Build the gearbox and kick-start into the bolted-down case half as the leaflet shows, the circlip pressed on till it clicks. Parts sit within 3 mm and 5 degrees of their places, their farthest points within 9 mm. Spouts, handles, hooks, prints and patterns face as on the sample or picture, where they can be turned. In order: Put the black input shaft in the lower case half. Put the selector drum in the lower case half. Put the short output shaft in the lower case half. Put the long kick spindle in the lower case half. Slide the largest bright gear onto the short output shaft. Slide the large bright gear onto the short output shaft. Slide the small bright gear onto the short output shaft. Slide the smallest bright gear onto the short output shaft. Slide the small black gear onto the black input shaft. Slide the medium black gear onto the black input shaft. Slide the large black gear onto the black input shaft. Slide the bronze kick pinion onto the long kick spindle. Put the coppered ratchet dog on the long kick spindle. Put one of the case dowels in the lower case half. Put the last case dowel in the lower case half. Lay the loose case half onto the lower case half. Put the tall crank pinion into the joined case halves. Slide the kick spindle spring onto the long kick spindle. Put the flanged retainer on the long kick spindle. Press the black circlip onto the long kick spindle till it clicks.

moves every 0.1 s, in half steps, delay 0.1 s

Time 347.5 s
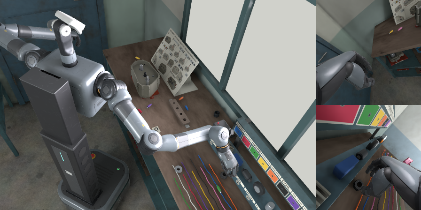C549 R603808413501600500554499416042t517517623i526576624m506576624r487540567e502746410 L370784631501600501440501420022t517473624i525434624m506434625r487460566e298706548

R502546500
R500544498
R500534500
R500528500
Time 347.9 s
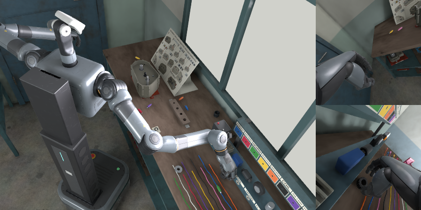C549 R603818413500600500554499416042t517517623i526576624m506576624r487540567e502749412 L370784631501600501440501420022t517473624i525434624m506434625r487460566e298706548

R500520500
R500512500
R500506500
hold
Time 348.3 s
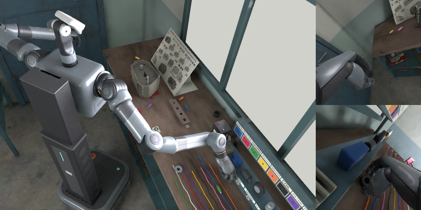C549 R603821413501600500554499416042t517517623i526576624m506576624r487540567e503751413 L370784631501600501440501420022t517473624i525434624m506434625r487460566e298706548

hold
hold
Rt500505500i500496500m500496500
hold
Rt500505500i500496500m500496500
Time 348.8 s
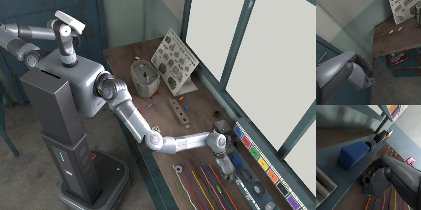C549 R603821413501600500554499416037t517520623i526573624m506574624r487540567e503751413 L370784631501600501440501420022t517473624i525434624m506434625r487460566e298706548

Rt500504500i500496500m500496500
Rt500504500i500496500m500496500
Rt500499500i500496500m500496500
Ri500496500m500496500
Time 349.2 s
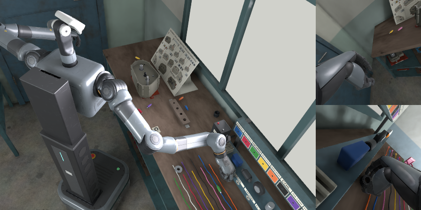C549 R603821413501600500554499416030t517523624i526570624m506569624r487540567e503751413 L370784631501600501440501420022t517473624i525434624m506434625r487460566e298706548

Ri500501500m500496500
Rm500496500
Rt500501500i500499500m500501500
Rt501506499i500496499m500499499r500500499
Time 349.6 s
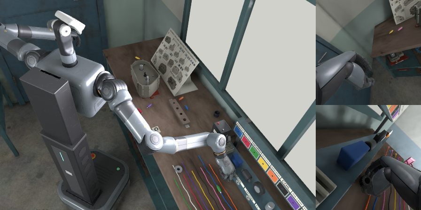C549 R603821413501600500554499416031t517521624i526570625m506567625r487540567e503751413 L370784631501600501440501420022t517473624i525434624m506434625r487460566e298706548

Rt501509499m500498499r500500497
Rt501507499
Rt500507499i500497500r500500497
Rt500508499i500495500m500496499r500500497
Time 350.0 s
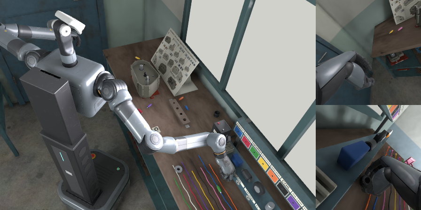C549 R603821413501600500554499416028t517523623i525568624m506567624r487540564e503751413 L370784631501600501440501420022t517473624i525434624m506434625r487460566e298706548

Rr500500497
R500500500500500502500t501509498i500494499m500495499r500500497
Rt501510498m500494499r500500497
Rt501511498
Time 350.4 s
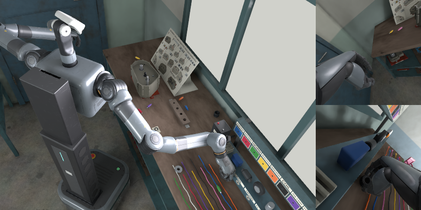C549 R603821413500600500555500416027t517523624i525567625m506566624r487540560e503751413 L370784631501600501440501420022t517473624i525434624m506434625r487460566e298706548

Rr500501497
Ri500494499m500495498
Rt501512498
Rr500501499e491520507
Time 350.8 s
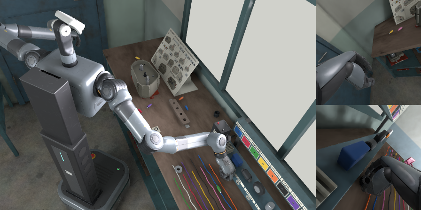C549 R603821413500600500555500416027t516523624i525566625m506566625r487541557e503751413 L370784631501600501440501420022t517473624i525434624m506434625r487460566e298706548

Rt501513497m500495498e485548522
R502500498r500501499e480560533
R502500498500500498500t501514497i499493498m500494498r500501499e484558536
Re487554540
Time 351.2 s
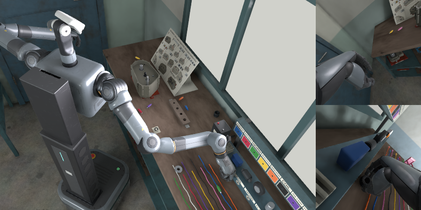C549 R603821413500600500555500416026t517524624i525567625m506566625r487542556e500762419 L370784631501600501440501420022t517473624i525434624m506434625r487460566e298705548

R498500500500500500500e492538533
Re498514514
hold
hold
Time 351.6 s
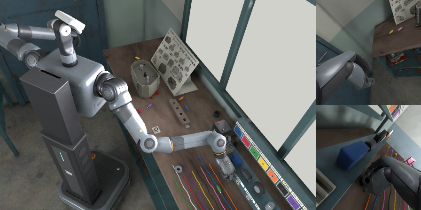C549 R603822413500600500555500416026t516524624i525566625m506566625r486543556e499767424 L370784631501600501440501420022t517473624i525434624m506434625r487460566e298705548

R500476500
R500450500
R500422504
R499404510500498500500
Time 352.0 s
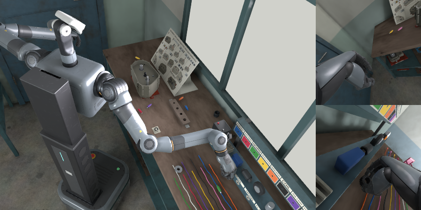C549 R603812413500600500555500416026t516524624i525567625m506566625r486543556e498766422 L370784631501600501440501420022t517473624i525434624m506434625r487460566e298705548

R496394521500494500500
R494398533500492500500e508476485
R494408549500488502500e511478491
R492414565500484502500e514484498
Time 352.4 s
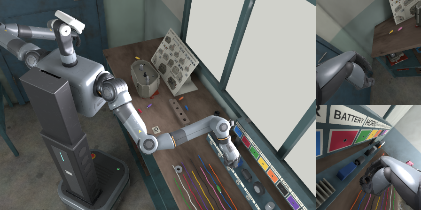C549 R602790420500600500560500420026t516524624i525567625m506566625r486543556e500761419 L370784631501600501440501420022t517473624i525434624m506434625r487460566e299705548

R489422576500482500500e516488502
R487424578500480500500
R485424576500480500500
R485424576500482500500
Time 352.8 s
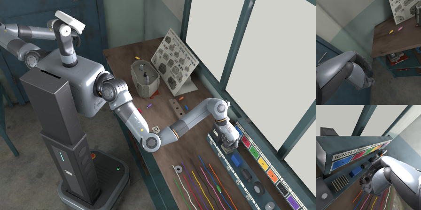C549 R599773437501600500571499429026t516524624i525567625m506566625r486543556e504758420 L370784631501600501440501420022t517473624i525434624m506434625r487460566e298705548

R483424577500482502500
R481426579500480502500e532476516
R480438583500478500500e528478517
R475454590500478500500e527486521
